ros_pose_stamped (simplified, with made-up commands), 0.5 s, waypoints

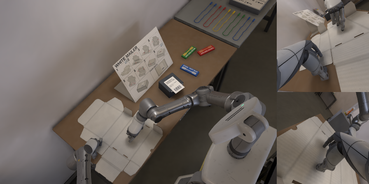R 551 -11 18, 22 1 -98, 0 100 1, 47, tips 12 8 134, 16 94 135, 7 47 80, -11 43 72. L 673 177 7, 4 -16 -99, -25 95 -17, 26, tips 15 -22 122, 17 -80 123, 6 -47 80, -11 -43 71. Base. Camera 96 428 1376, 37 -43 -82, -81 -58 -7
right_pose: {position: {x: 0.5506, y: -0.0108, z: 0.0178}, orientation: {x: 0.001, y: 0.994, z: 0.007, w: 0.110}}
right_gripper: {position: 0.0465}
right_thumb: {thumb_x: 0.0116, thumb_y: 0.0077, thumb_z: 0.1337}
right_index: {index_x: 0.0163, index_y: 0.0936, index_z: 0.1351}
right_middle: {middle_x: 0.0069, middle_y: 0.0473, middle_z: 0.0802}
right_ring: {ring_x: -0.0110, ring_y: 0.0433, ring_z: 0.0715}
left_pose: {position: {x: 0.6733, y: 0.1766, z: 0.0072}, orientation: {x: -0.127, y: 0.988, z: -0.084, w: 0.008}}
left_gripper: {position: 0.0256}
left_thumb: {thumb_x: 0.0150, thumb_y: -0.0217, thumb_z: 0.1218}
left_index: {index_x: 0.0167, index_y: -0.0802, index_z: 0.1234}
left_middle: {middle_x: 0.0065, middle_y: -0.0467, middle_z: 0.0802}
left_ring: {ring_x: -0.0107, ring_y: -0.0434, ring_z: 0.0713}
base: {forward: 0.0000, left: 0.0000, turn_left: 0.000}

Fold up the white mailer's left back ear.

right_pose: {position: {x: 0.5506, y: -0.0117, z: 0.0054}, orientation: {x: 0.000, y: 0.995, z: 0.001, w: 0.105}}
right_gripper: {position: 0.0481}
right_thumb: {thumb_x: 0.0115, thumb_y: 0.0089, thumb_z: 0.1344}
right_index: {index_x: 0.0179, index_y: 0.0981, index_z: 0.1353}
right_middle: {middle_x: 0.0069, middle_y: 0.0473, middle_z: 0.0803}
right_ring: {ring_x: -0.0110, ring_y: 0.0431, ring_z: 0.0709}
left_pose: {position: {x: 0.6734, y: 0.1604, z: 0.0108}, orientation: {x: -0.127, y: 0.988, z: -0.083, w: 0.007}}
left_gripper: {position: 0.0156}
left_thumb: {thumb_x: 0.0147, thumb_y: -0.0214, thumb_z: 0.1224}
left_index: {index_x: 0.0168, index_y: -0.0804, index_z: 0.1235}
left_middle: {middle_x: 0.0065, middle_y: -0.0469, middle_z: 0.0796}
left_ring: {ring_x: -0.0112, ring_y: -0.0435, ring_z: 0.0714}
